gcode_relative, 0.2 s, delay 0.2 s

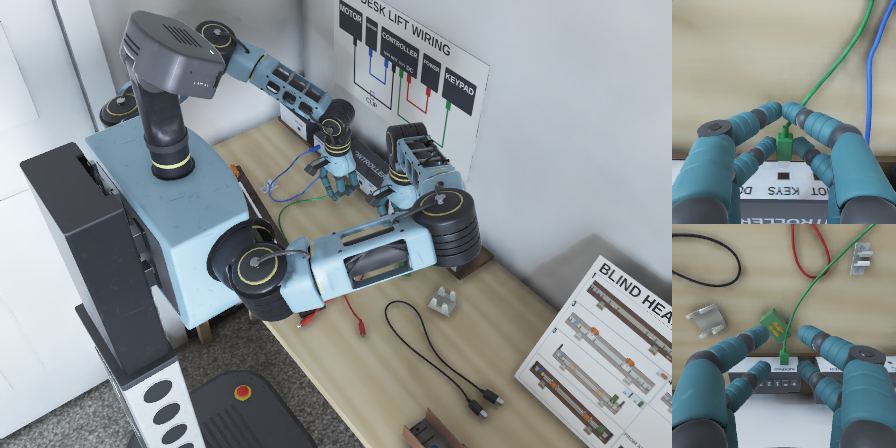R 469 -99 150, 0 0 -100, 0 100 0, 23, tips 19 -20 131, 19 20 131, -19 20 131, -19 -20 131. L 494 145 47, 2 0 -100, -1 100 0, 0, tips 19 5 130, 19 -9 130, -19 -14 131, -19 15 131. Base. Camera -211 -781 1142, 42 55 -72, 80 -60 0

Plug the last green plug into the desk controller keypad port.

T2 G91 G1 X8.5 Y-0.4 Z-0.4 A-0.3 B1.6 C0.5 S0.0
